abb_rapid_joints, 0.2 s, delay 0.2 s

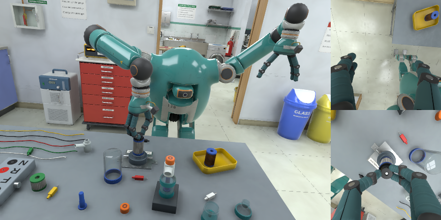R joints 138 65 -110 93 115 -75 89, 549 -190 124, 0 0 -100, 75 -66 0, 16, tips 0 -17 144, 12 15 144, -12 17 145. L joints 34 134 16 100 -44 101 -62, 376 357 337, 0 0 -100, 0 -100 0, 126, tips 0 75 145, 12 -74 147, -12 -74 147. Torso joints 385. Base. Camera 1200 -143 500, -92 6 -39, 2 100 8
T_ROB_R: MoveAbsJ [137.6,64.5,-109.7,92.8,115.4,-74.7,89.4], vmax, fine, tool0;
T_ROB_R: g_MoveTo 15.7;
T_ROB_R: Set_thumb [0.0,-16.8,144.1];
T_ROB_R: Set_index [11.5,14.8,144.5];
T_ROB_R: Set_middle [-11.5,17.3,145.5];
T_ROB_L: MoveAbsJ [34.1,133.8,15.7,99.7,-43.8,101.2,-62.3], vmax, fine, tool0;
T_ROB_L: g_MoveTo 126.1;
T_ROB_L: Set_thumb [0.0,75.1,145.4];
T_ROB_L: Set_index [11.5,-74.1,146.5];
T_ROB_L: Set_middle [-11.5,-74.1,146.5];
Set_torso [385.0];
Set_base [0.0,0.0,0.0];

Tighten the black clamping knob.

T_ROB_R: MoveAbsJ [140.7,64.0,-114.3,92.6,117.8,-72.6,123.1], vmax, fine, tool0;
T_ROB_R: g_MoveTo 0.7;
T_ROB_R: Set_thumb [0.0,20.2,119.8];
T_ROB_R: Set_index [11.5,-12.0,130.8];
T_ROB_R: Set_middle [-11.5,-13.4,130.4];
T_ROB_L: MoveAbsJ [34.2,133.7,15.7,99.8,-43.8,101.1,-62.2], vmax, fine, tool0;
Set_base [0.0,-0.1,0.0];
